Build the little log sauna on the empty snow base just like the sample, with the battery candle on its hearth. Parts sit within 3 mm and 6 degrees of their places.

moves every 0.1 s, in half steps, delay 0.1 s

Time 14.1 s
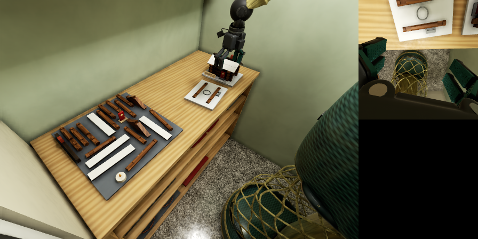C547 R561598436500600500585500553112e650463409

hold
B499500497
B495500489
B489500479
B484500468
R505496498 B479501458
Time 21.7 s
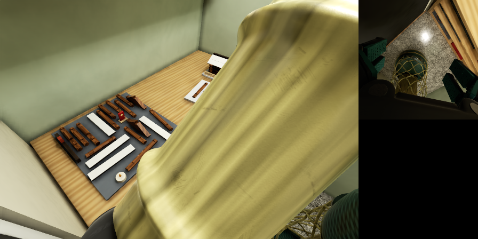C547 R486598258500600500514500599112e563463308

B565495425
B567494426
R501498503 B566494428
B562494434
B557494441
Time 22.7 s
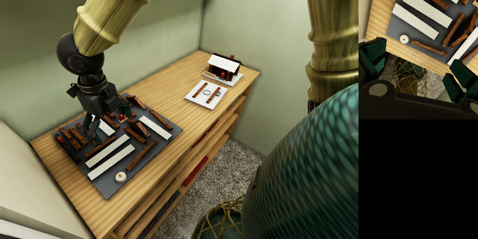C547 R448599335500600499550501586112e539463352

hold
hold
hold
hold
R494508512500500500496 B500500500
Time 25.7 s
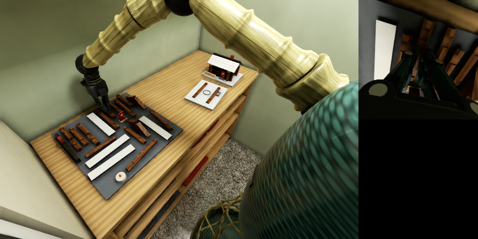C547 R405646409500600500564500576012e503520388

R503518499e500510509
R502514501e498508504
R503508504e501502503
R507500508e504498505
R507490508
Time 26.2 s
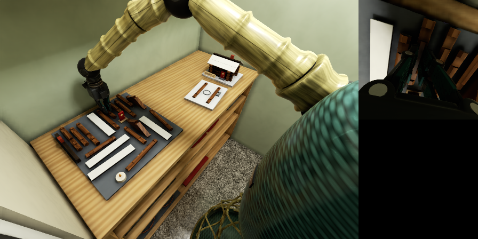C547 R406649409500600500564500576012e503522390

R503478504499500502518
R500480500
hold
hold
R498500499
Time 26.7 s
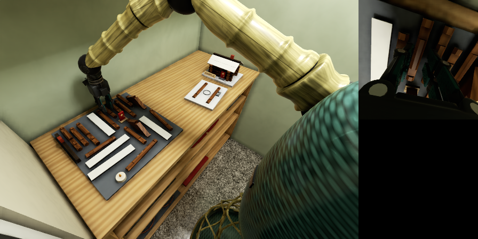C547 R407646410499600500564501576030e504520390

hold
R501496498
hold
hold
hold
R500508500501500498496
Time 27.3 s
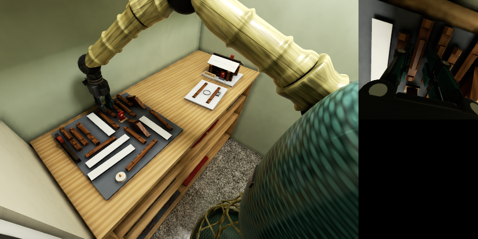C547 R407646410499600500564501576030e504519390

R501516498499500497500
R499524497
R500526500
R500522500
R500514500
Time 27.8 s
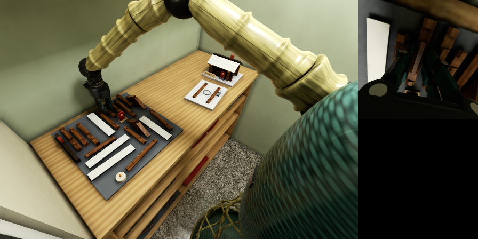C547 R407651410501600499564500576026e503523390

R501508498
hold
hold
R500500500500500500495
R500500500
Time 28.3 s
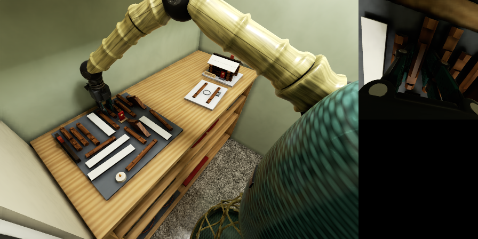C547 R407653410500600499565500576026e502524390

hold
hold
R500498500500500500492
hold
hold
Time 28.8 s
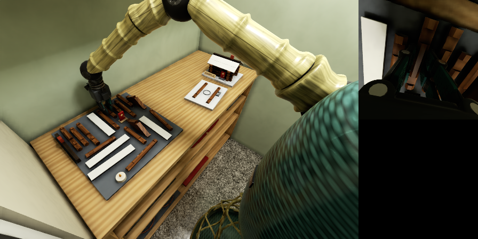C547 R407653410501600499564500576019e502524390

hold
R501496498500500500493
R501482498500500500504
R502464501
R508434502
R521414507
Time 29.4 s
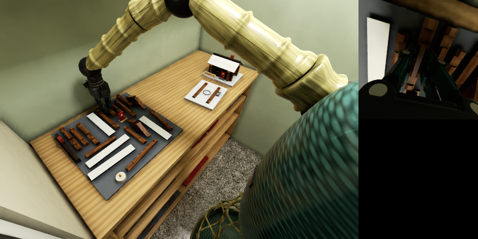C547 R407648410500600499564500576019e503522390

R551424520501498498500
R579450530e561434530
R595476538498498499500
R602492542498498499500
R603502540500496500500
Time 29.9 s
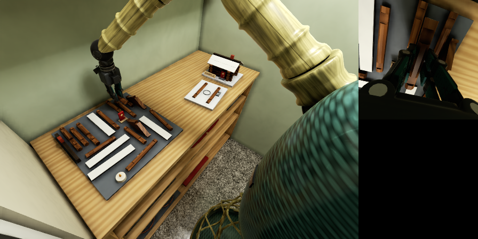C547 R428634418500600500563500578019e521502397

R601502539
R603502540499498497500
R604504543499498497500
R603504540e567474535
R601502539501498498500e570476534
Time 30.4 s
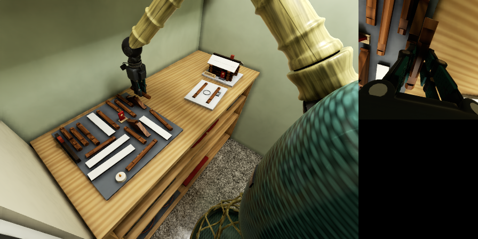C547 R453635428500600500561500579019e535494404

R603502540501496498500e569476531
R601502539e568478529
R601504539500498500500
R602504542500498500500
R603502540
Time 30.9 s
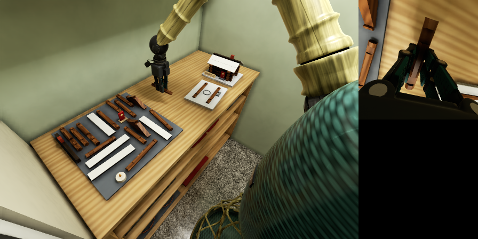C547 R481635439500600500559500580019e555487412

R603502540501498498500
R601502539501496498500
R601502539e578494523
R601502539501498498500e581498522
R603504540499498497500e578498518
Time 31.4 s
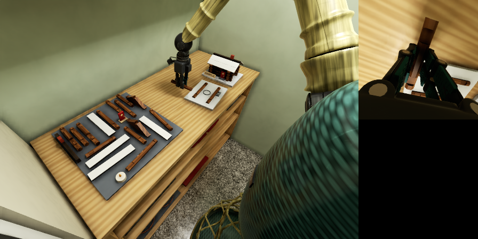C547 R509636450499600500557500582019e576484419

R602502542499498497500e578498515
R600502541501498498500e579498514
R601502539501498498500
R600504538501496498500
R590508535
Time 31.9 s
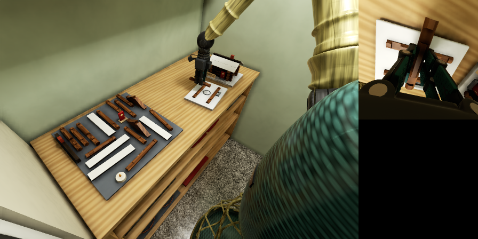C547 R540637462500600499555501583019e603484424

R580510533
R563516526
R546520519500498500500e530516511
R526524511e514516512
R511524506e499514511
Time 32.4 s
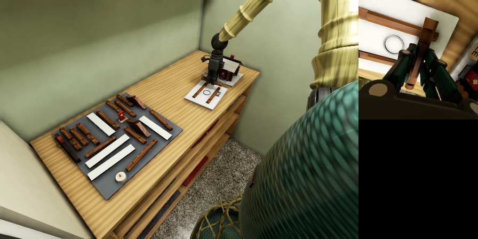C547 R555642468499600499554501584019e614488426

R502514501e492508507
Re497502501
R501498498
hold
R498500499
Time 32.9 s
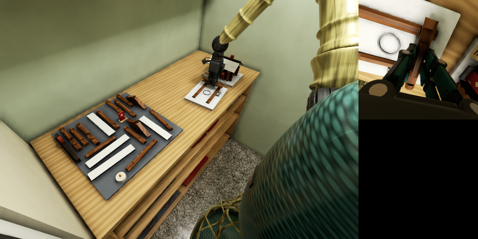C547 R556644468500600500554500584019e613489427

R497510501
R497522501503500499500
R500524500
R498520499
R501514498
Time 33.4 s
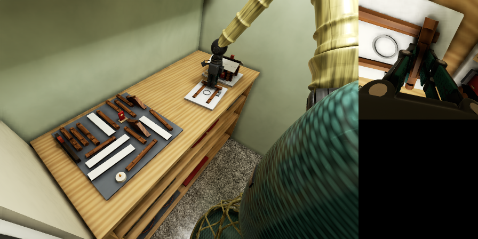C547 R555649469500600500554499584019e609491429

R501510498
hold
hold
R499500497500500500514
R501500498500500500506
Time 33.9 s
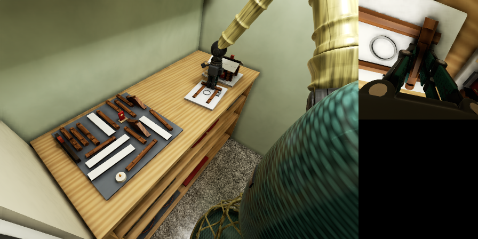C547 R555651469500600501554499584019e608492429

R500500500
hold
hold
hold
hold
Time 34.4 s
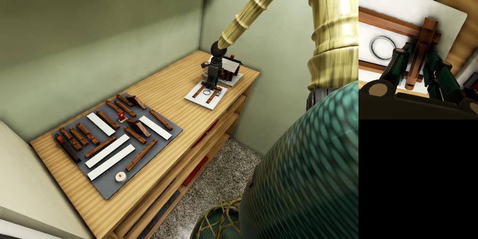C547 R555651469500600500554499584028e608492429

hold
R499496497
R499482497e515494497
R495466497
R472458488500502500500
R444460478
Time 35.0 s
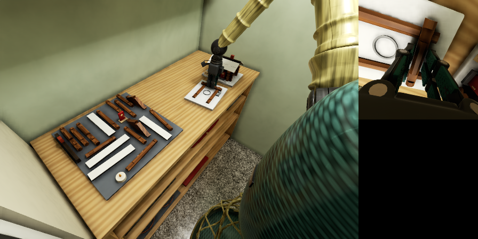C547 R555646468500600501554500584025e610489427

R416470470500502500500
R401482465
R398490463500502500500e424496490
R397492460500504500500e424500490
R397492460
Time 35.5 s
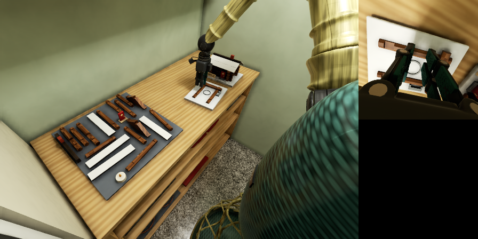C547 R533641461501600501556499583025e595486424

R396492462499502502504
R396492462499504502500
R396492462
R396492462499502502497
R397492460499502502500
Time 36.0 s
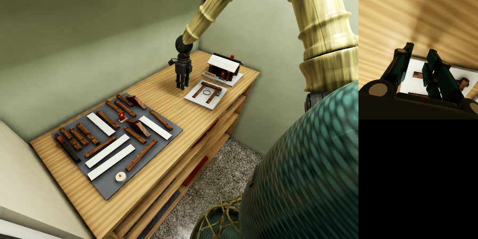C547 R502639449501600500558499581029e569487419

R397492460e431512480
R396492462502502501500e432514478
R398492463502504501500
R396494462499504502500
R396492462499502502505
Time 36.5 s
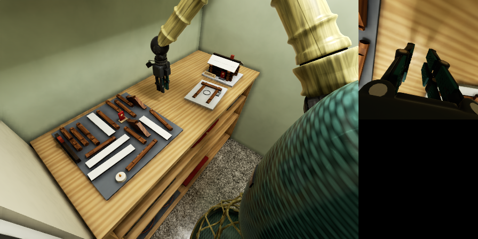C547 R477637440501600501560499580026e553490413

R396492462499502502500
R398492463499502502500
R398494463502504501500
R398494463e436530471
R397494460499502502500e439536475
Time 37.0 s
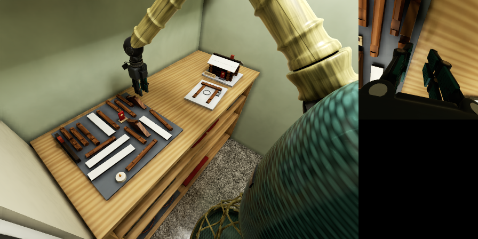C547 R446635429501600500563499578031e530498404

R398494463499502502500e439538470
R401498465499502502503
R413508468501502503500
R429520472502502501496
R446534479
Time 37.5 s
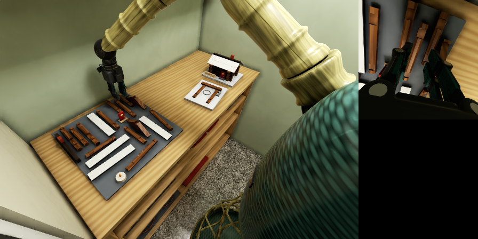C547 R420636420501600500564500577034e514510396

R462544487499502502500
R480544494
R496534498
R503516499
R503504499
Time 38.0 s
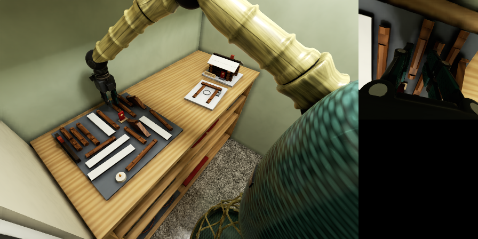C547 R413645417501600499565500576029e509517395

hold
R500500500
R500500500500500500494
R498508499
R498516499
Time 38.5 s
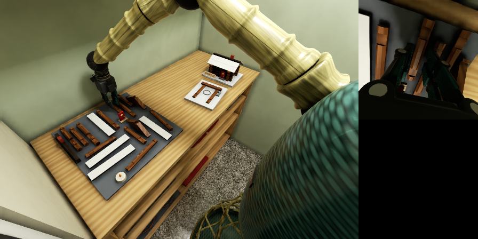C547 R413646417500600500565500576024e508518395

R500524500
R500526500
R500522500
R501516498
R501508498
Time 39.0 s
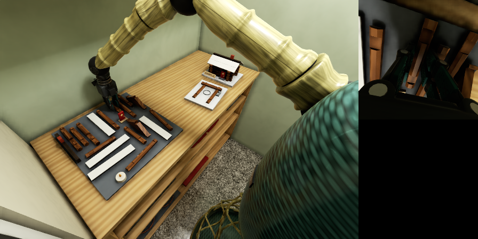C547 R413653417500600499565500576023e506522395

hold
hold
R500500500502498501503
hold
R498498499500500500489
hold
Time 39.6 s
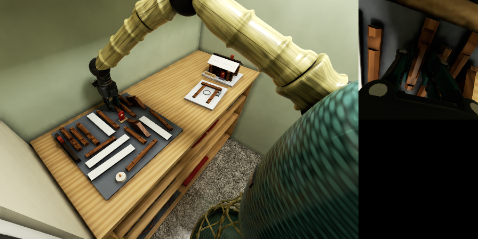C547 R413653417500600500564500577026e506522395

hold
hold
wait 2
R501482498
R503462499e514476503
R511430501e527456505
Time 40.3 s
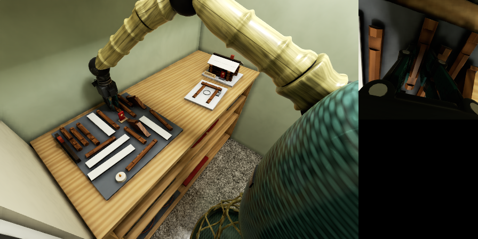C547 R413652417500600500565500576019e507521395

R525414504
R557424512500498500500
R588452517
R604478520498496499500
R610494523
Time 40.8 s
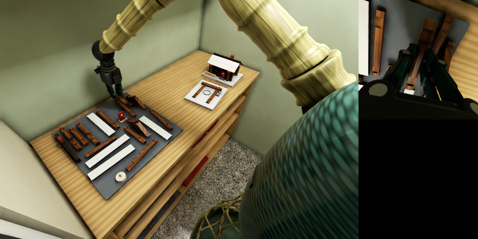C547 R424634419499600500564500577019e519504397

R611502521499498497500e568456531
R612502520499496497500e568460529
R611502521e568464526
R611504521501498498500e569466524
R611504521501496498500e568468522
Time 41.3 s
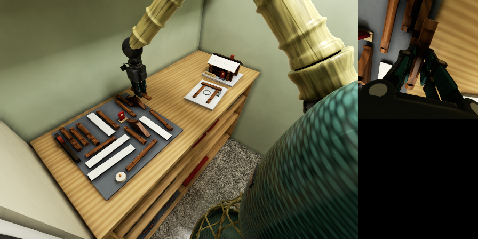C547 R454634425500600500561500579019e538491404

R611502521
R611502521499498497500
R611502521499496497500
R609504520
R609502520500498500500e575480516
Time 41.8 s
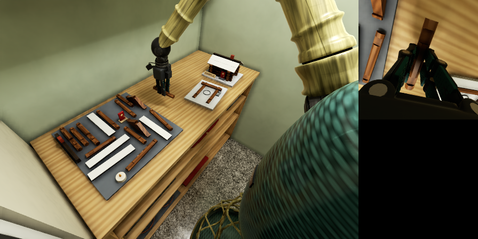C547 R487635431500600500558500581019e561482410

R609502520500496500500e577482517
R611502521e574482514
R609502520501498498500e571484510
R607504519501496498500e572488508
R601510519e563492508
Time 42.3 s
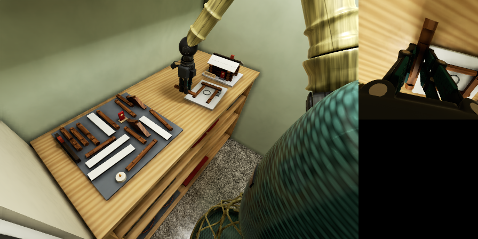C547 R514636436499600500557501582019e579478413

R592518518501498498500e551498511
R573530515501498498500e526508511
R551540511e502514514
R527540505
R508530502
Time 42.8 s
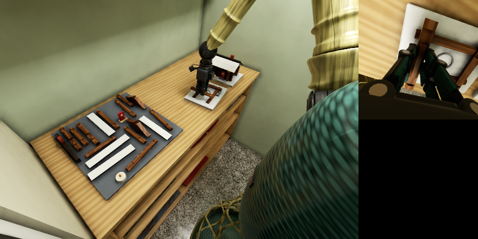C547 R536642441500600500554500584019e590479417

R503516499
hold
hold
R498500499
hold
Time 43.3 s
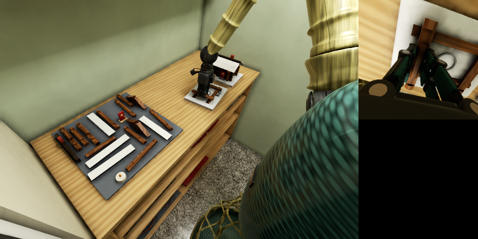C547 R538646441500600500555500584019e587481418

R498502499
R501506498500498500500
R501512498
R501516498
R500514500
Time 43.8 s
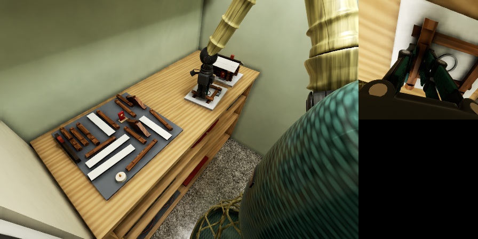C547 R537648441500600500554500584019e586482419

R500510500
R500506500
hold
hold
R498500499500500500514
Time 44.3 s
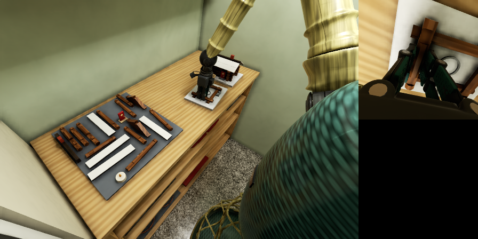C547 R538651441500600500554500584019e584483420

R499500497500500500506
R501500498
hold
R500490500
R498474499
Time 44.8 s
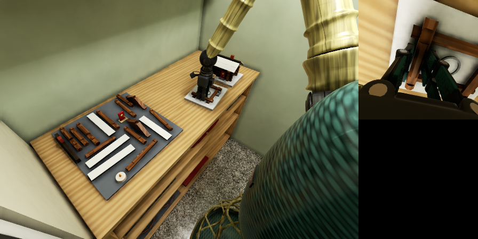C547 R538651441500600500554500584025e583483420

R490466488500496500500
R478466468500486500500
R462474447501476498500e487482477
R446482429501468498500e465486475
R439492419500464500500
